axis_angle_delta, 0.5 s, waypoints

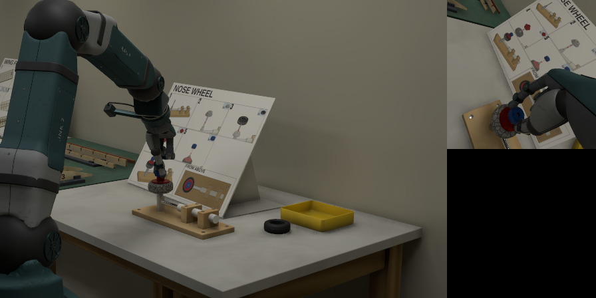R 520 331 956, 0 0 -100, 83 56 0, 2, tips 2 34 124, 28 57 126, 7 45 70. Base. Camera -364 -1057 1314, 60 78 -18, 80 -61 2

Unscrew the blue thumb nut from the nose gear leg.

position: 0.1 0.0 -0.1; gripper: 1.7; thumb: 1.1 -0.9 0.0; index: -1.0 1.1 0.0; middle: 0.0 0.0 -0.1
base: 0.0 0.0 0.0
